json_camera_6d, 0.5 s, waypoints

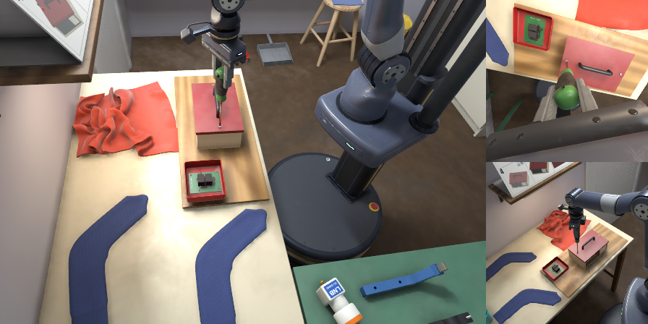R -52 -212 854, -8 59 80, -64 -65 42, 32. Base. Camera 843, 8 -60 -80
{"arm": {"position": [-0.052, -0.212, 0.854], "rotation": [-0.768, 0.476, -0.429, -0.636, -0.650, 0.416], "gripper": 0.032}, "base": [0.000, 0.000, 0.000]}

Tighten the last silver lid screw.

{"arm": {"position": [-0.054, -0.212, 0.854], "rotation": [0.259, 0.787, -0.560, -0.962, 0.159, -0.221], "gripper": 0.000}, "base": [0.000, 0.000, 0.000]}
